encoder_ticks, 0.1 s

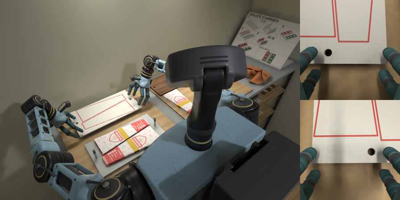R joints 74 27 -65 50 -84 84 -160, 619 -149 854, 0 50 -87, 100 -1 0, 90, tips 19 -53 131, 19 53 131, -19 53 131, -19 -53 131. L joints 69 24 -40 43 -104 96 -171, 623 208 856, -1 -50 -87, -100 2 0, 89, tips 19 53 131, 19 -52 131, -19 -52 131, -19 52 131. Torso joints 602. Base. Camera -144 270 1562, 64 -42 -64, -58 -81 -4
2894,2353,1314,2622,1091,3004,228,90,19,-53,131,19,53,131,-19,53,131,-19,-53,131,2829,2318,1589,2534,870,3139,108,89,19,53,131,19,-52,131,-19,-52,131,-19,52,131,602,0,0,2048

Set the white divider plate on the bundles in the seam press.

2889,2336,1309,2611,1086,2992,227,90,19,-54,131,19,53,131,-19,53,131,-19,-54,131,2813,2314,1585,2551,867,3120,117,89,19,53,131,19,-53,131,-19,-53,131,-19,53,131,602,0,0,2048
